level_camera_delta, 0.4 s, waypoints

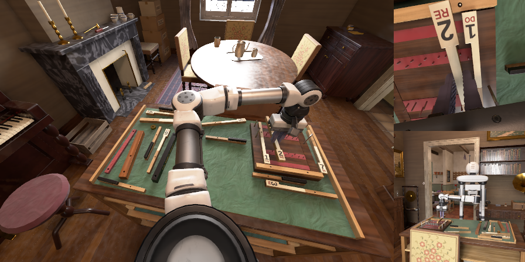R 333 470 382, 0 100 0, -99 0 10, 12. Base. Head -1 47. Camera 581, 0 74 68, 100 0 0

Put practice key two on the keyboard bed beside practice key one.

R498519511501510500488 B500500500 E501499
